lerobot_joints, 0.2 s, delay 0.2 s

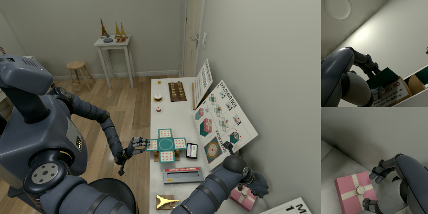R joints 81 51 -78 67 -122 64 -137, 698 -433 86, 0 0 -100, 92 -39 0, 38, tips 15 20 125, 24 73 126, 6 73 125, -10 40 66, -21 39 60. L joints 31 22 -96 94 -111 -86 121, 420 -39 50, 92 -37 15, 14 -5 -99, 21, tips 15 -29 124, 24 -65 125, 6 -65 125, -10 -40 62, -22 -40 55. Torso joints 600. Base. Camera 288 -563 756, 29 71 -64, 91 -41 -4
{"right_j1.pos": 81.2, "right_j2.pos": 50.8, "right_j3.pos": -78.1, "right_j4.pos": 66.9, "right_j5.pos": -121.6, "right_j6.pos": 63.9, "right_j7.pos": -136.6, "right_grip.pos": 40, "right_thumb_x.pos": 15.3, "right_thumb_y.pos": 20.2, "right_thumb_z.pos": 124.6, "right_index_x.pos": 23.6, "right_index_y.pos": 73.3, "right_index_z.pos": 125.7, "right_middle_x.pos": 6.0, "right_middle_y.pos": 73.2, "right_middle_z.pos": 125.4, "right_ring_x.pos": -10.1, "right_ring_y.pos": 40.0, "right_ring_z.pos": 66.2, "right_little_x.pos": -21.5, "right_little_y.pos": 39.1, "right_little_z.pos": 59.6, "left_j1.pos": 31.3, "left_j2.pos": 21.8, "left_j3.pos": -95.9, "left_j4.pos": 94.2, "left_j5.pos": -110.5, "left_j6.pos": -85.8, "left_j7.pos": 120.9, "left_grip.pos": 22, "left_thumb_x.pos": 14.9, "left_thumb_y.pos": -29.1, "left_thumb_z.pos": 123.8, "left_index_x.pos": 24.0, "left_index_y.pos": -64.8, "left_index_z.pos": 125.1, "left_middle_x.pos": 6.4, "left_middle_y.pos": -65.2, "left_middle_z.pos": 125.4, "left_ring_x.pos": -10.1, "left_ring_y.pos": -40.4, "left_ring_z.pos": 61.5, "left_little_x.pos": -21.7, "left_little_y.pos": -39.8, "left_little_z.pos": 55.2, "t1.pos": 599.6, "forward.pos": 0.0, "left.pos": 0.0, "turn_left.pos": 0.0}

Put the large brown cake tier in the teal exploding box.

{"right_j1.pos": 81.3, "right_j2.pos": 50.8, "right_j3.pos": -78.1, "right_j4.pos": 67.0, "right_j5.pos": -121.7, "right_j6.pos": 63.9, "right_j7.pos": -136.6, "right_grip.pos": 39, "right_thumb_x.pos": 15.4, "right_thumb_y.pos": 20.0, "right_thumb_z.pos": 124.6, "right_index_x.pos": 23.6, "right_index_y.pos": 73.4, "right_index_z.pos": 125.7, "right_middle_x.pos": 6.0, "right_middle_y.pos": 72.7, "right_middle_z.pos": 124.8, "right_ring_x.pos": -10.1, "right_ring_y.pos": 40.1, "right_ring_z.pos": 65.8, "right_little_x.pos": -21.3, "right_little_y.pos": 39.1, "right_little_z.pos": 59.5, "left_j1.pos": 30.8, "left_j2.pos": 22.3, "left_j3.pos": -96.2, "left_j4.pos": 95.0, "left_j5.pos": -111.1, "left_j6.pos": -86.1, "left_j7.pos": 120.4, "left_grip.pos": 23, "left_thumb_x.pos": 15.0, "left_thumb_y.pos": -28.5, "left_thumb_z.pos": 123.8, "left_index_x.pos": 24.0, "left_index_y.pos": -64.9, "left_index_z.pos": 125.2, "left_middle_x.pos": 6.4, "left_middle_y.pos": -65.5, "left_middle_z.pos": 125.4, "left_ring_x.pos": -10.1, "left_ring_y.pos": -40.4, "left_ring_z.pos": 65.0, "left_little_x.pos": -21.7, "left_little_y.pos": -39.8, "left_little_z.pos": 57.8, "t1.pos": 599.6, "forward.pos": -0.2, "left.pos": 0.0, "turn_left.pos": 0.0}
